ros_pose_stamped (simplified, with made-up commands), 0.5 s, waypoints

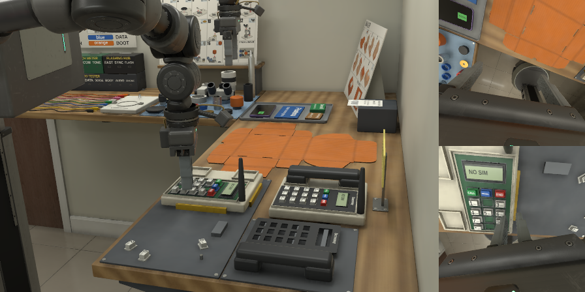R 469 -150 864, 1 0 -100, 14 -99 0, 17. L 494 396 1029, 0 0 -100, 0 -100 0, 110. Base. Camera 691 -1047 1240, -16 94 -31, 99 15 -5
right_pose: {position: {x: 0.4694, y: -0.1503, z: 0.8644}, orientation: {x: -0.997, y: -0.072, z: -0.003, w: 0.001}}
right_gripper: {position: 0.0173}
left_pose: {position: {x: 0.4945, y: 0.3960, z: 1.0289}, orientation: {x: 1.000, y: 0.000, z: 0.000, w: 0.000}}
left_gripper: {position: 0.1100}
base: {forward: 0.0000, left: 0.0000, turn_left: 0.000}

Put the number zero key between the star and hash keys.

right_pose: {position: {x: 0.4491, y: -0.2663, z: 0.8641}, orientation: {x: -0.921, y: -0.389, z: -0.001, w: 0.001}}
left_pose: {position: {x: 0.4944, y: 0.3958, z: 1.0291}, orientation: {x: 1.000, y: 0.000, z: 0.000, w: 0.000}}
